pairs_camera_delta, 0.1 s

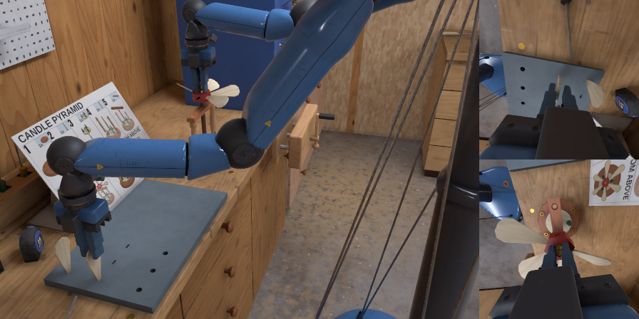R -119 -222 1322, 3 87 49, -96 -10 25, 14. L -309 189 896, 2 87 49, -95 -14 29, 17. Base. Camera 692, -3 -88 -48

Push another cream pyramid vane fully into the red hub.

R: position x=+0 y=+0 z=+0 grip=-14 | L: position x=+0 y=+0 z=+0 grip=-17 | base forward=+0 left=+0 turn_left=+0.0
